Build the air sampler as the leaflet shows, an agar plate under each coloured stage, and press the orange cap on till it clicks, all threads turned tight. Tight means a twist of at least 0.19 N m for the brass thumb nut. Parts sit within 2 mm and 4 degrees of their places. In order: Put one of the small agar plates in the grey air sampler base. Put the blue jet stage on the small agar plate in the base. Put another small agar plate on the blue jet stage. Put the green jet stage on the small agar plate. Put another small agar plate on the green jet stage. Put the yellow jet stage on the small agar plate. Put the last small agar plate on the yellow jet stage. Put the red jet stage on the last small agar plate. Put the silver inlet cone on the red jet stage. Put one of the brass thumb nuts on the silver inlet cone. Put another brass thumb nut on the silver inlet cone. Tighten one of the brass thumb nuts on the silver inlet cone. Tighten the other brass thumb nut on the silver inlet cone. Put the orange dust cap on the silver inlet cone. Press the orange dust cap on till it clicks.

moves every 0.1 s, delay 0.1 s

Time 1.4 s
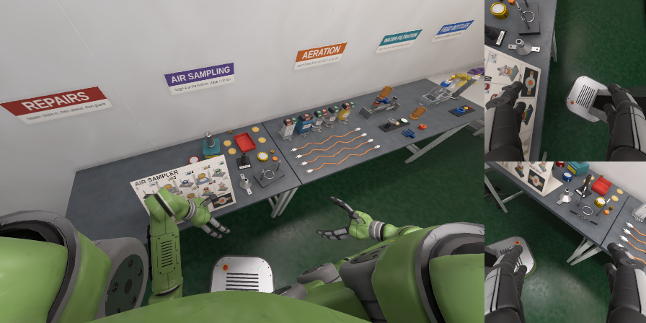C555 R587663295450572548551480584126t518426647i518574647m482574647r482426647e546614239 L474657295545588516541496409126t518574647i518426647m482426647r482574647e452634216

hold
L489501507504500505500
L474502518509499514500
L461500526513498520500
L454496530516498524500
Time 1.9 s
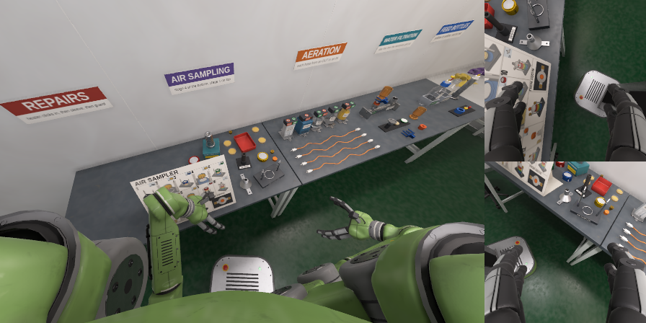C555 R587663295450572548551480584126t518426647i518574647m482574647r482426647e546614239 L466658301533591524541509409126t518574647i518426647m482426647r482574647e452634217

L448488533518498527500
L445479534519498530500
L442467534519497532500
L440456533520497534500e498498506
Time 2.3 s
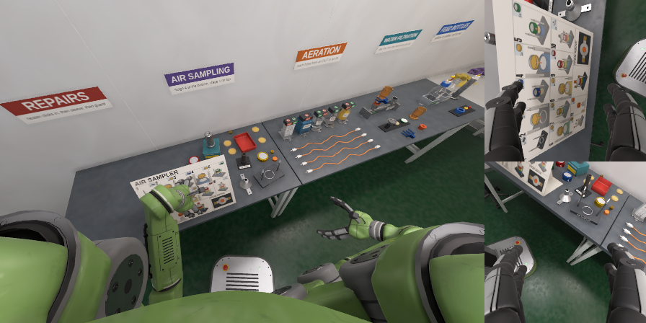C555 R587663295450572548551480584126t518426647i518574647m482574647r482426647e546614239 L443651315496588548532547417126t518574647i518426647m482426647r482574647e452636219

L441444530521497537500e497498506
L444431526521497539500e497497505
L449418521521496541500e497500509
L456407515521495543500e497502513
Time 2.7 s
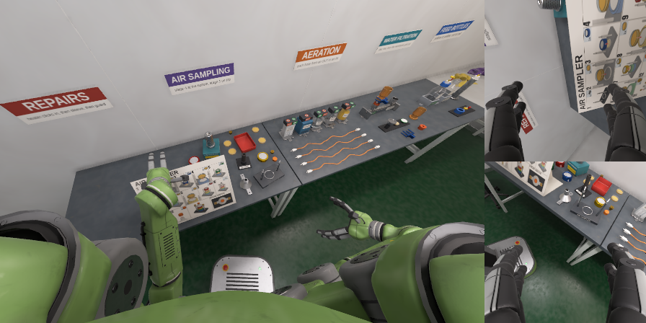C555 R587663295450572548551480584126t518426647i518574647m482574647r482426647e546614239 L418626328454556569501577437126t518574647i518426647m482426647r482574647e451636223

L467398507521494545500e497500511
L478391500521493545500e498500515
L491388491520492546500e498503520
L504387484520491547500e499504525
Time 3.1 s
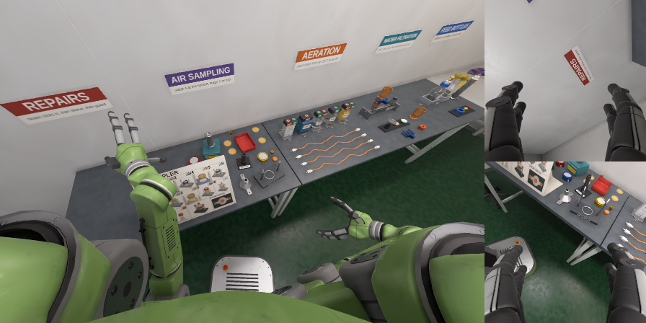C555 R587663295450572548551480584126t518426647i518574647m482574647r482426647e546614239 L404580331430496571453578458126t518574647i518426647m482426647r482574647e450636229

L519391478519489547500
L531396473518487547500
L542407471516486546500
L551419472514485545500
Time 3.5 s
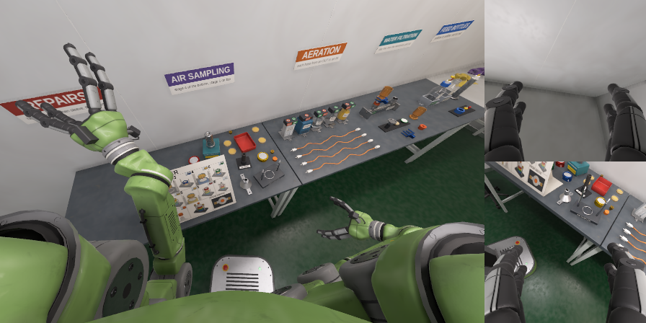C555 R587663295450572548551480584126t518426647i518574647m482574647r482426647e546614239 L414533321444435551418542463126t518574647i518426647m482426647r482574647e450636242

L558431475513484544500
L563442480512484543500
L566455487510483541500
L566466493509483540500
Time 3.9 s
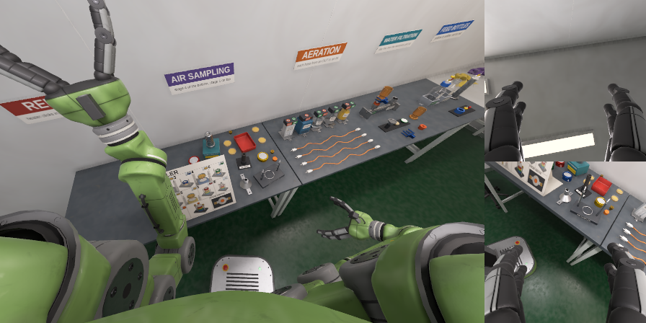C555 R587663295450572548551480584126t518426647i518574647m482574647r482426647e546614239 L440505311485405528416497445126t518574647i518426647m482426647r482574647e449635259

L565475499508483539500e497487546
L564484505507482538500e497482540
L561494510507483537500e497481535
L556502517505484536500
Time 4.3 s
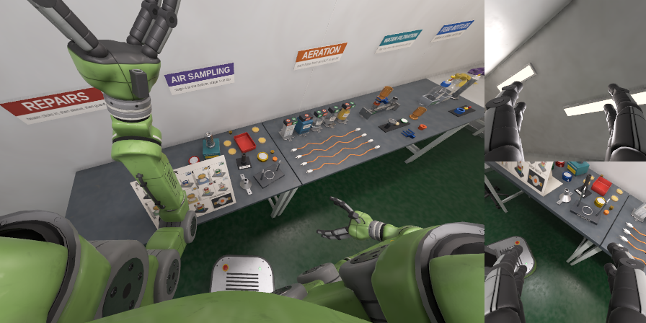C555 R587663295450572548551480584126t518426647i518574647m482574647r482426647e546614238 L469496311532407520445465424126t518574647i518426647m482426647r482574647e449629278

L551509524503484536500
L545515530500485535500
L538522534498487533500
L532527536496488533500
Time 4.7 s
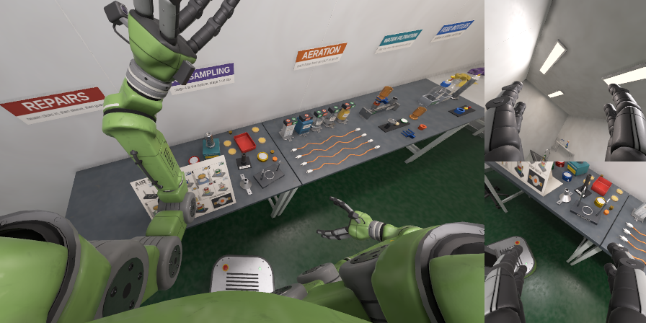C555 R587663295450572548551480584126t518426647i518574647m482574647r482426647e546614238 L491501323567432528485450415126t518574647i518426647m482426647r482574647e449621290

L526530535495489533500
L521533533494491532500
L515535530494493532500
L510536526495494531500
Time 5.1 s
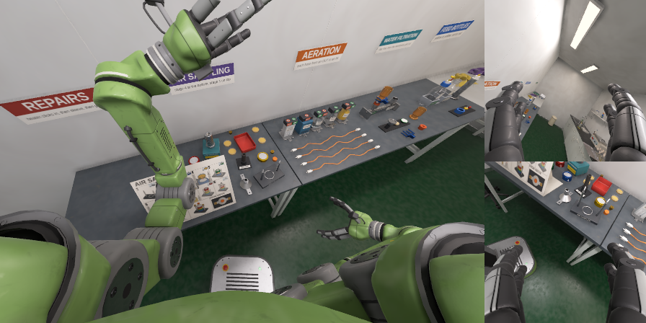C555 R587663295450572548551480584126t518426647i518574647m482574647r482426647e546614238 L502516339585470543522446419126t518574647i518426647m482426647r482574647e449612298

L505536522496495530500
L500534518497497529500
L495531515498499528500
L492529513499500527500
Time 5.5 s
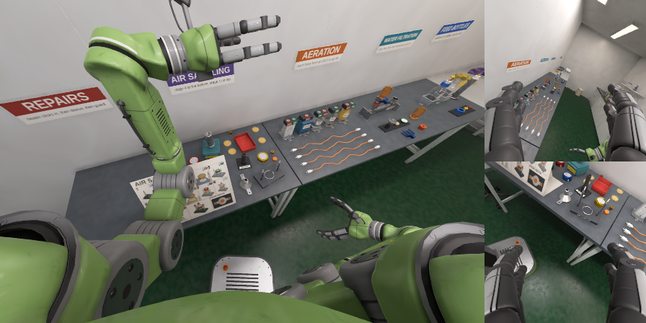C555 R587663295450572548551480584126t518426647i518574647m482574647r482426647e546614238 L504533349587510548548458423126t518574647i518426647m482426647r482574647e449603303

L489525511500500525500
L487521510501500524500
L485518509502501522500
L485516508503501520500e502483494
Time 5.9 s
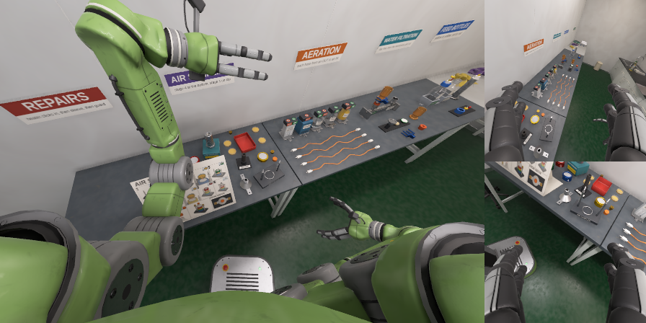C555 R587663295450572548551480584126t518426647i518574647m482574647r482426647e546614238 L499544354578539548559478422126t518574647i518426647m482426647r482574647e450595305

L484513508504501519500e502484490
L485510507504501517500e502484490
L489506505503501512500
L494502501
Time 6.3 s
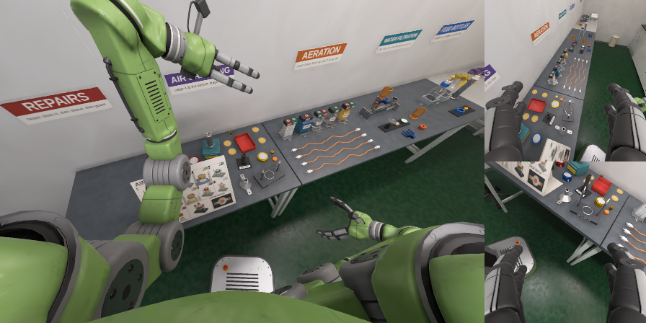C555 R587663295450572548551480584126t518426647i518574647m482574647r482426647e546614238 L493550358567556549560498420126t518574647i518426647m482426647r482574647e450588302

R499499499
hold
hold
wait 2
L500499497
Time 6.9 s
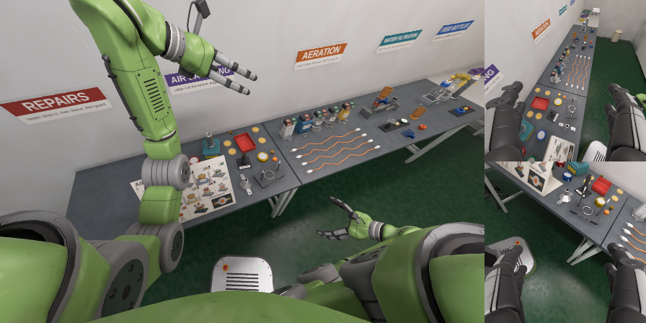C555 R587663295450572548551480584126t518426647i518574647m482574647r482426647e546614238 L492550358566557549560500420126t518574647i518426647m482426647r482574647e450587302

hold
hold
R500499500
R501495502500502502500t500506500i500494500m500494500r500506500
R502491505500504504500t500512500i500489500m500489500r500511500e504501502
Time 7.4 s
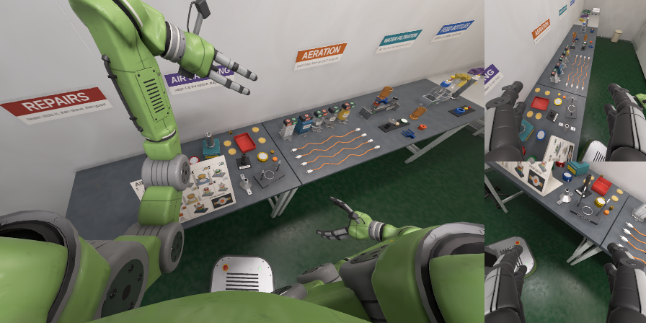C555 R587663295450572548551480584126t518426647i518574647m482574647r482426647e546614238 L492550358566557550560500420126t518574647i518426647m482426647r482574647e450587301

R503490511501506506500t500511500i500489500m500489500r500511500e507503502
R504492516501508507500t500509499i500489499m500489499r500511499e509503503
R506494519501510509500t500506500i500489500m500489500r500511500e510502504
R506496521501512511500t500505500i500489500m500489500r500511500e509504504
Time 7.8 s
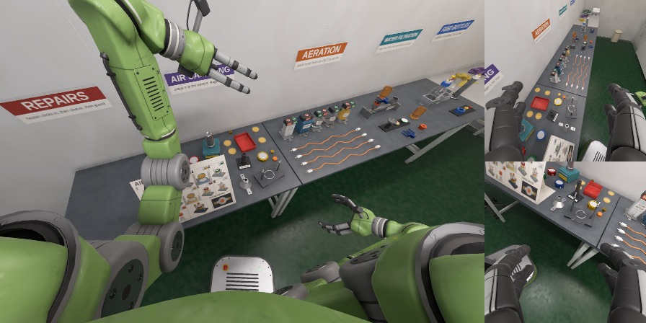C555 R588659300449568553560484579106t518439647i518561647m482561647r482439647e548614239 L492549358566557549560500420126t518574647i518426647m482426647r482574647e450586302

R506496522501514512500t500506500i500488500m500488500r500512500
R506497522501514511500t500507500i500489500m500489500r500511500
R505498520502513508500t500508500i500496500m500496500r500504500
R504499518502511506500t500508500i500495500m500495500r500505500 L499500498
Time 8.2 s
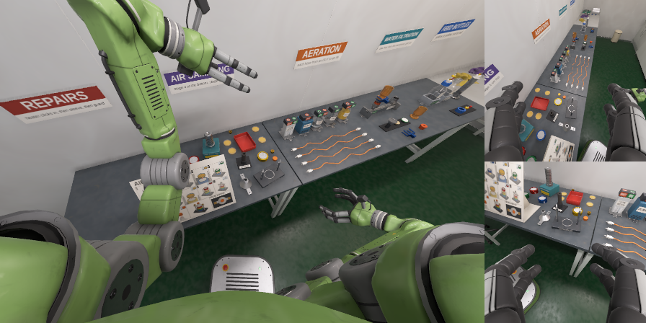C555 R591657310449559563575495566085t518446647i518547647m482547647r482453647e552615241 L492549358566557550560500420126t518574647i518426647m482426647r482574647e450586302

R503499516501508505500t500508500
R503499513501506503500t500499500i500494500m500494500r500506500
Rt500511500i500477497m500477497r500523497
R500500501t500501500i500499500m500499500r500501500
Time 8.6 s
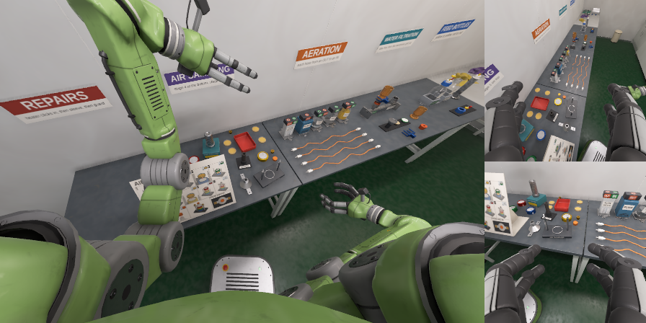C555 R593656318453554570583500556072t518455647i518543647m482543647r482457647e553616241 L492549358566557550560500420126t518574647i518426647m482426647r482574647e450586302

Rt500504500
hold
hold
hold
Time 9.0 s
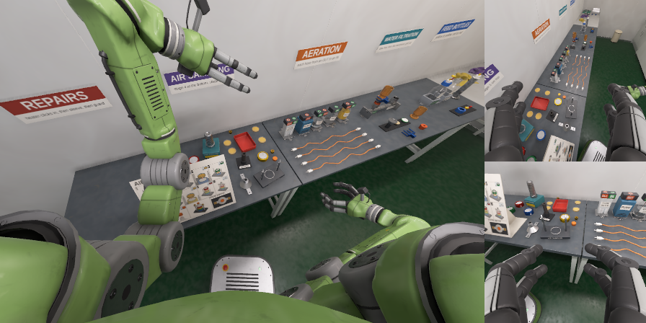C555 R593656318454554570584500555066t518458647i518540647m482540647r482460647e553616241 L492549358566557550560500420126t518574647i518426647m482426647r482574647e450586302

R499499498
hold
R499499498
hold
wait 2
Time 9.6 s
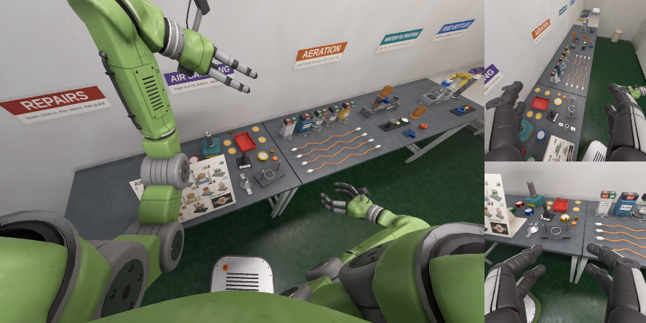C555 R593656318454554571584500555067t518458647i518541647m482541647r482459647e552616241 L492549358566557550560500420126t518574647i518426647m482426647r482574647e450586302

B502500501
B507499505
B516497511
B524495517
B532494522
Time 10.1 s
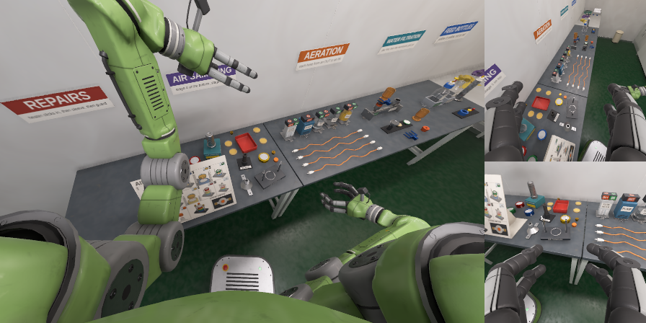C555 R593656319454554571584499555067t518458647i518541647m482541647r482459647e553617243 L492548358566557550560500420126t518574647i518426647m482426647r482574647e451586304

B539493527
B545492531
B549491534
B552491537
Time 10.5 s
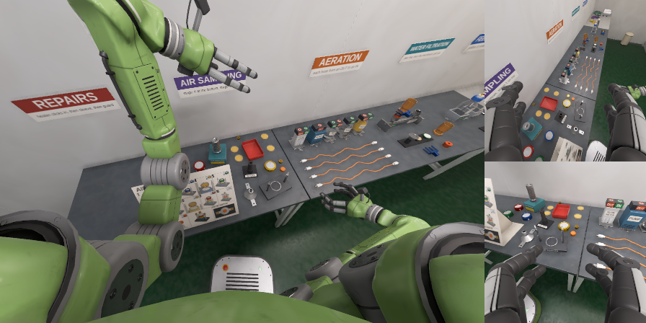C555 R593656318454554571584500555067t518458647i518541647m482541647r482459647e552616242 L492549358566557550560500420126t518574647i518426647m482426647r482574647e450586302

B554491539
B556491539
B556490539
B554491538
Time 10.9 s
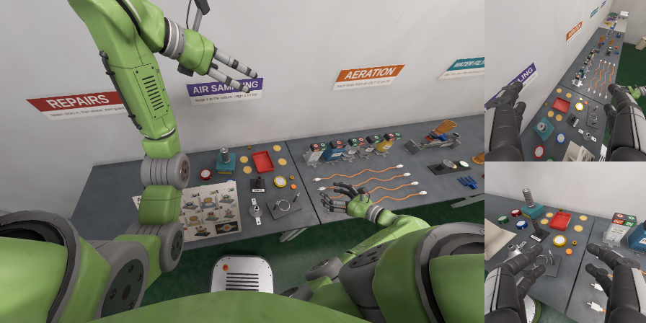C555 R593656318454554570584500555067t518458647i518541647m482541647r482459647e552616241 L492549358566557550560500420126t518574647i518426647m482426647r482574647e450586302

B552491537
B548492533
L498498496500500500500 B543492530
B536493525
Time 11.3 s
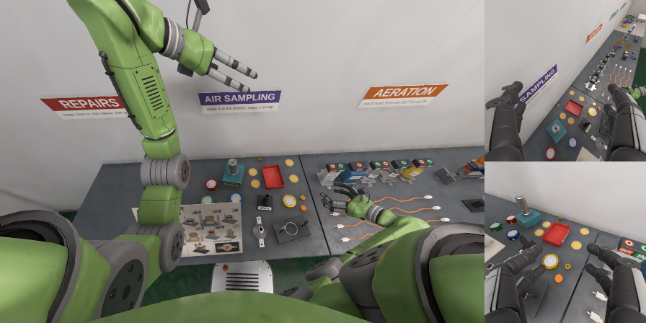C555 R593656317454554570584500555067t518458647i518541647m482541647r482459647e552616240 L492549358566557549560500420126t518574647i518426647m482426647r482574647e450586301

B528494521
B521496516
B514498510
hold
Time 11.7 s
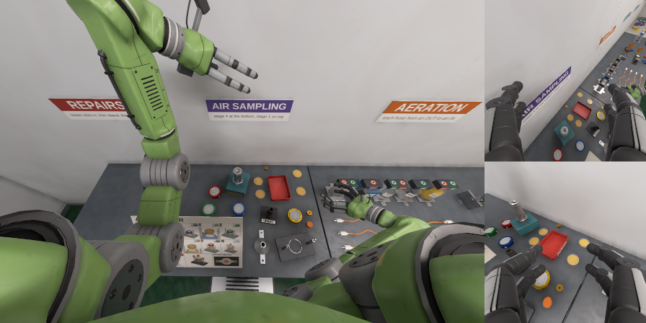C555 R593656317454554570583500555067t518458647i518541647m482541647r482459647e552616239 L492549357566557549560500420126t518574647i518426647m482426647r482574647e450585300

R499498498
hold
L499499497
hold
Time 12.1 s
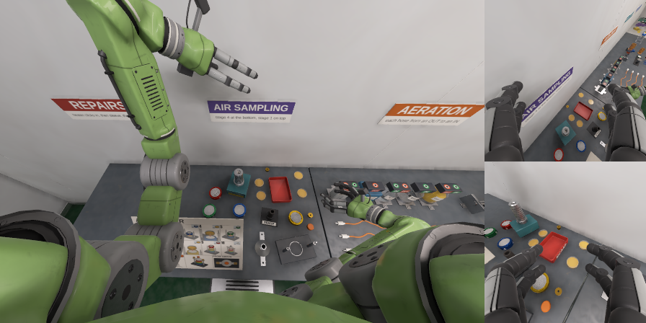C555 R593656317454554571584499555067t518458647i518541647m482541647r482459647e552616241 L492549357566557549560500420126t518574647i518426647m482426647r482574647e451585301

hold
hold
hold
hold
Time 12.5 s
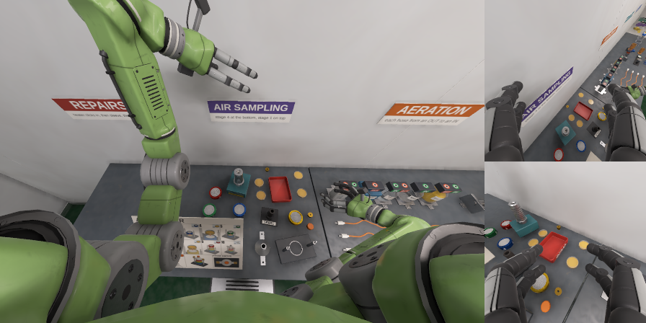C555 R593656318454554570584500555067t518458647i518541647m482541647r482459647e552616241 L492549358566557549560500420126t518574647i518426647m482426647r482574647e450586302

hold
R503500504
R507501513501502500500
R510504523502503501500
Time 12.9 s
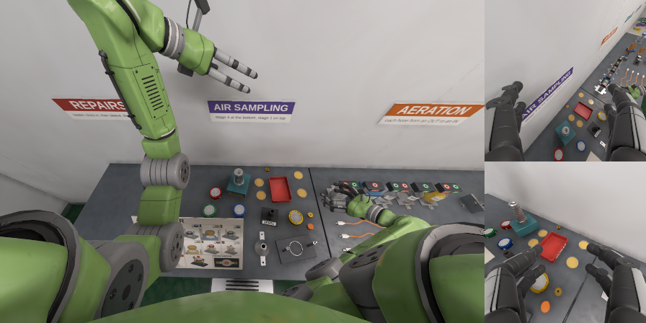C555 R594656319454554571584499555067t518458647i518541647m482541647r482459647e553616242 L492549358566557549560500420126t518574647i518426647m482426647r482574647e451586302

R512506531502504501500
R512508540503507502500
R509510546504509502500
R503514549506511502500
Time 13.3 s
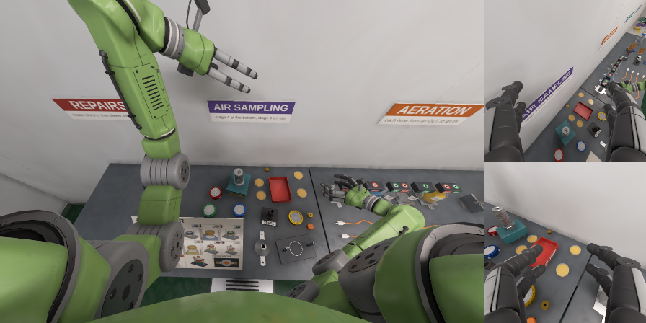C555 R598659332457551575587500550067t518458647i518541647m482541647r482459647e559619246 L492549358566557549560500420126t518574647i518426647m482426647r482574647e450586301

R496518550507512502500
R489522548507513502500
R483526545507513502500
R478532539507513502500
